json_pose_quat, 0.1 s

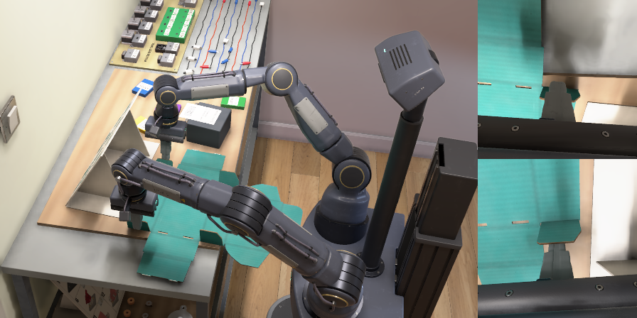R 596 -131 74, 0 10 -100, 100 1 0, 0. L 595 138 71, 0 -10 -99, 100 1 0, 0. Base. Camera 178 1215 1330, 11 -74 -67, -98 -20 6
{"right": {"position": [0.596, -0.131, 0.074], "rotation": [0.034, -0.702, -0.710, -0.035], "gripper": 0.000}, "left": {"position": [0.595, 0.138, 0.071], "rotation": [0.037, 0.703, 0.710, -0.034], "gripper": 0.000}, "base": [0.000, 0.000, 0.000]}

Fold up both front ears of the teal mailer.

{"right": {"position": [0.596, -0.100, 0.074], "rotation": [0.076, -0.699, -0.707, -0.075]}, "left": {"position": [0.595, 0.107, 0.074], "rotation": [0.080, 0.700, 0.706, -0.075]}}
